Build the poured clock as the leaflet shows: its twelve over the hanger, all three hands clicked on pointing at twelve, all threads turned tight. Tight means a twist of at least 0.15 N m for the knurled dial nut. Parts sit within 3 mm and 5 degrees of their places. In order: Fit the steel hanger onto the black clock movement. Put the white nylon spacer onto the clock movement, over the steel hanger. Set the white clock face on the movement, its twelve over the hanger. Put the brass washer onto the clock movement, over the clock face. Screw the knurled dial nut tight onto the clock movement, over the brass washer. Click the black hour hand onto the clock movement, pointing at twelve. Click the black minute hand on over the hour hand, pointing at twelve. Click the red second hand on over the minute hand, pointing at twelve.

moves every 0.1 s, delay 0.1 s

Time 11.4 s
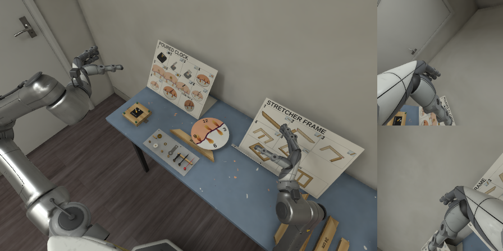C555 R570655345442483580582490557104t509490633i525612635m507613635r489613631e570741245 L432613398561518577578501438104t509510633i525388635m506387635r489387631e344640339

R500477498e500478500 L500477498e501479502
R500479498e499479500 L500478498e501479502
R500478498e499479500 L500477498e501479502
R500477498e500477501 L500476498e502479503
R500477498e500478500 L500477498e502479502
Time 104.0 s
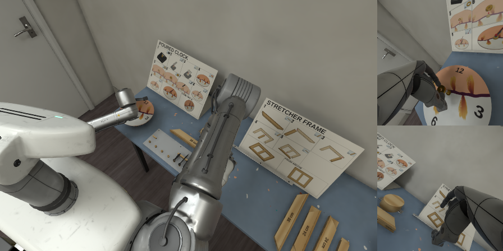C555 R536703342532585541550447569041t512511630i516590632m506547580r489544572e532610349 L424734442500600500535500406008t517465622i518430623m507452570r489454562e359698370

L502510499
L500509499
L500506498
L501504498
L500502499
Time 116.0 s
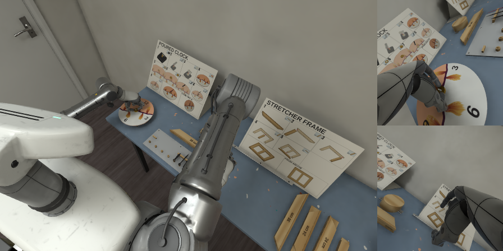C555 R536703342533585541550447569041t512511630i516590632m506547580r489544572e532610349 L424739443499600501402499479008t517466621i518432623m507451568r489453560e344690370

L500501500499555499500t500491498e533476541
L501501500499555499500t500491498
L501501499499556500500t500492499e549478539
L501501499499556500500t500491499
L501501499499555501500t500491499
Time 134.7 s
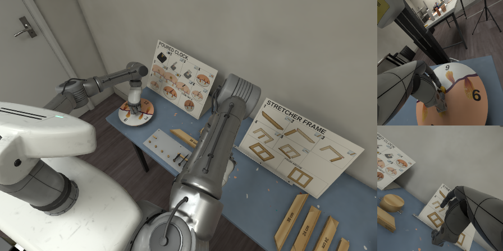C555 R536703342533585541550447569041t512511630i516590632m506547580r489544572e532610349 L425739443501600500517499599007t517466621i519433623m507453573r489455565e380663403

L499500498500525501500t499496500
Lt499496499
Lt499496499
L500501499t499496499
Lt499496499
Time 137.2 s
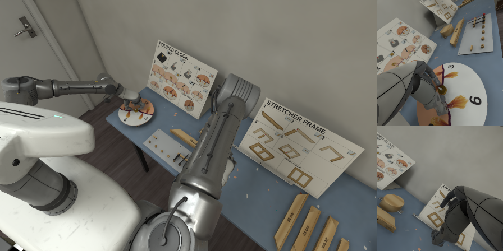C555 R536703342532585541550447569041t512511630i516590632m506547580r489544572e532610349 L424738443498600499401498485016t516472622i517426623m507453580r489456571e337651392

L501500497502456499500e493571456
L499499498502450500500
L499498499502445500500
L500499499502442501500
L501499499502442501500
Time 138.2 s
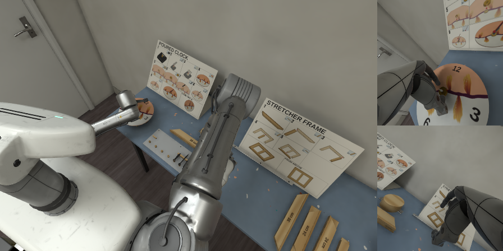C555 R536703342532585541550447569041t512511630i516590632m506547580r489544572e532610349 L424738443502600499542499409016t516472622i517426623m507453580r489456571e363703366

L502498497500464503500
L502497499500469502500e556507496
L500496500501468501500e580511481
L500498499500459501500e605501478
L501501496499450502500e609481490
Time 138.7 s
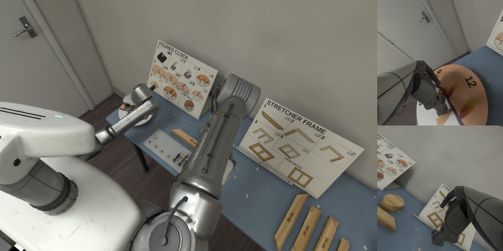C555 R536703342533585541550447569041t512511630i516590632m506547580r489544572e532610349 L424737443502600501590499456016t516472622i517426623m507453580r489456571e394708364

L503503495499446502500e596461509
L503504496499444503500e575447524
L502504496499444503500e553440537
L503502496499448502500e531443541
L503500497500466501500e513462529
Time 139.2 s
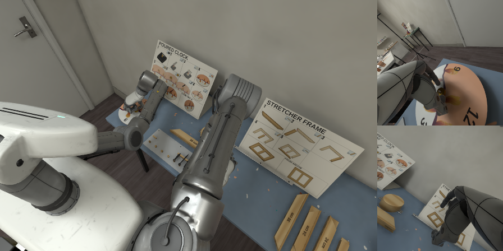C555 R537703342532585541550447569041t512511630i516590632m506547580r489544572e532610349 L424739443501600500588499548016t516472622i517426623m507453580r489456571e436689369

hold
hold
L500498498
L500499498
hold
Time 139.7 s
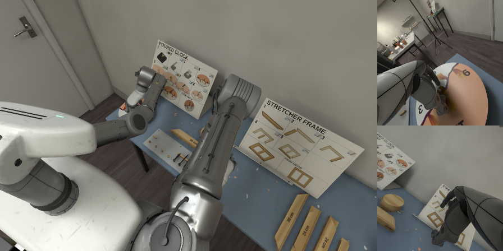C555 R537703342532585541550447569041t512511630i516590632m506547580r489544572e532610349 L425739442500600500570499572016t516472622i517426623m507453580r489456571e440680375

Lt500497501i500503501
L499500499t501496501i501504501
L499500499t501496500i501505500
Lt501495500i501506500
Lt500499500i500505500
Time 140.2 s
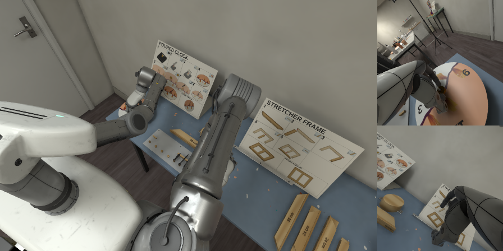C555 R537703342532585541550447569041t512511630i516590632m506547580r489544572e532610349 L425740442500600500570500572011t517469622i518431624m507453580r489456571e440680375

Lt500496499i500504498
L499499499500505500500t501487496i502512494m500500498r500500497
L499499499500514500500t502479492i504519489m500500496e496511493
L498499499500528500500t502477491i504521489r500500497e489527482
L497499499500542500500t502476490i504521489m500500497r500500497e478542470
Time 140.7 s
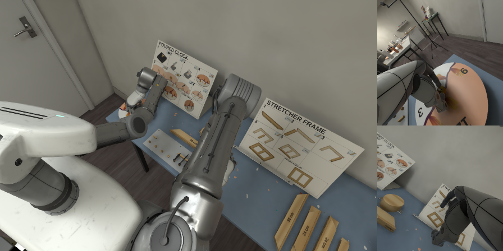C555 R537703342532585541550448569041t512511630i516590632m506547580r489544572e532610349 L424739443500600500579500562007t517467622i519434622m507453577r489456569e440682373

L497500500500552500500t502476490m500500497r500500497e463550466
L498501500500556500500t503476490m500500497r500500497e446550469
L499501499500557500500t503476490m500500497r500499497e439543472
L498501498500557499500t503476490m500500497r500499497e439535475
L498501498500557499500t503476490m500500497r500499497
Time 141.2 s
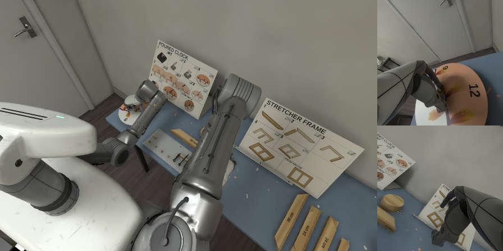C555 R537703342532585541550447569041t512511630i516590632m506547580r489544572e532610349 L424739443499600500596501473007t517467623i518434623m507453572r489456564e419706357

L498500499500556499500t503475490m500500497r500499497e441521480
L499500500500556499500t503475490i504519490m500499497e428512490
L499501499500557499500t503476490r500499499
L498500499500557499500t503476490m500499499r500499499
L498500500499556498500t503476490i504520490
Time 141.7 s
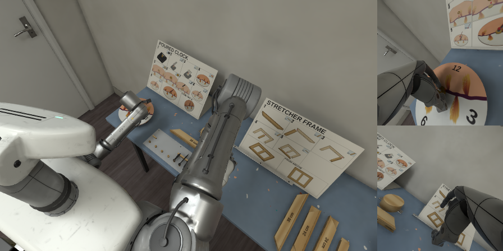C555 R536703342532585541550447569041t512511630i516590632m506547580r489544572e532610349 L424740443498600500519500402007t517466623i518434623m507452568r489454560e380715349

L498500500499556498500t503476490
L499500500500557498500t503476489
L499500499500557498500t503476489
L499501499499556499500t503476489
L499501500499556499500t503476489e462454542
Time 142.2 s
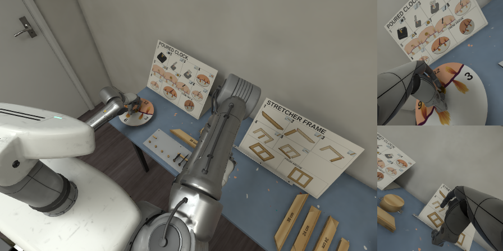C555 R536703342532585541550447569041t512511630i516590632m506547580r489544572e532610349 L424740443499600501435500424007t517466623i518434623m507452568r489454560e355706356

L498501500499556499500t503476489
L498501500499556499500t503476489e496459545
L499501500498556499500t503476490
L499500500498544499500t503476490
L499500500499523499500t503476490
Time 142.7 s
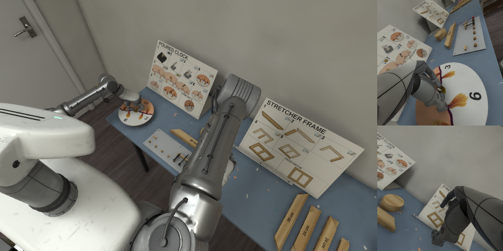C555 R536703342533585541550447569041t512511630i516590632m506547580r489544572e532610349 L425740443500600501401499513007t517466622i519434623m507452568r489454560e347684378

Lt503476489
L498500499t503476489
Lt503476490
L499501499500505500500t502476490
L499502499500515501500t502476490
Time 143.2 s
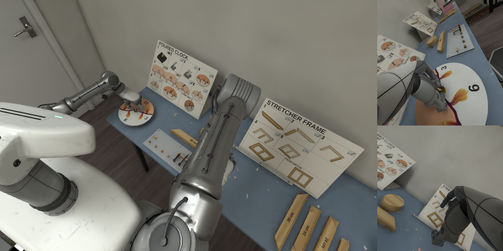C555 R536703342532585541550447569041t512511630i516590632m506547580r489544572e532610349 L424740443501600500403500524007t517466623i518434623m507452568r489454560e349681382

L500503499500523501500t502476489
L500503499500525501500t502476489
L499503499500526500500t502476489i504520490
L499504499500526500500t502476489
L499503499499526501500t502476489
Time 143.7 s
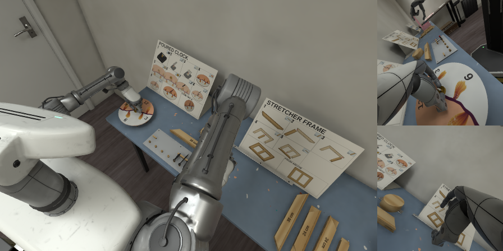C555 R536703342533585541550447569041t512511630i516590632m506547580r489544572e532610349 L425740443501600501420501561007t517466622i518434623m507452568r489454560e357678389

L499503499500526501500t502476490
L499503499500522501500t502476490
L499503499500516501500t502476490
L499503499500511501500t502476490
L499502499500509501500t502476490
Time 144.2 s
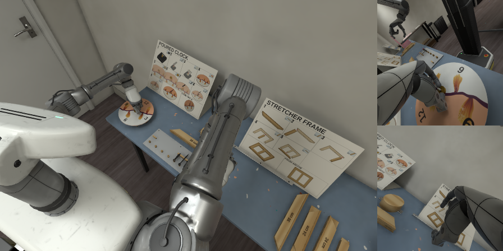C555 R537703342532585541550447569041t512511630i516590632m506547580r489544572e532610349 L425740443501600500447501585007t517466622i518433623m507452568r489454560e368674395

L499502499500509501500t502476490
L499503499500509500500t502476490
L499503499501509500500t502476490
L499502499501509500500t502476490
L499502499500509501500t502476490
